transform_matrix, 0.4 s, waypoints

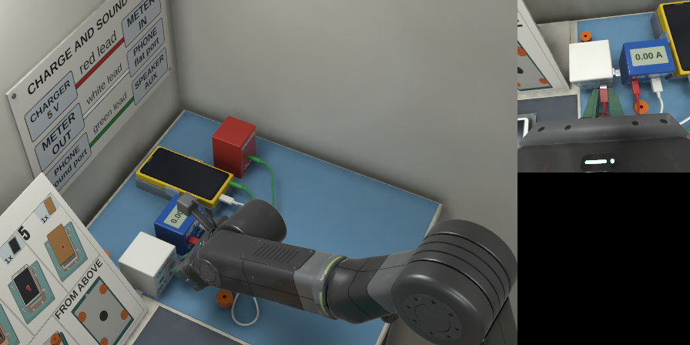R 658 -242 48, 58 -12 -80, -19 -98 2, 15. Camera 321 405 1089, 20 -63 -75, -95 -31 0
matrix: 0.792 -0.187 0.581 0.658 -0.141 -0.982 -0.125 -0.242 0.594 0.017 -0.804 0.048; gripper: 0.015

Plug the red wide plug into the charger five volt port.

matrix: 0.791 -0.187 0.583 0.671 -0.141 -0.982 -0.125 -0.245 0.596 0.017 -0.803 0.049; gripper: 0.008
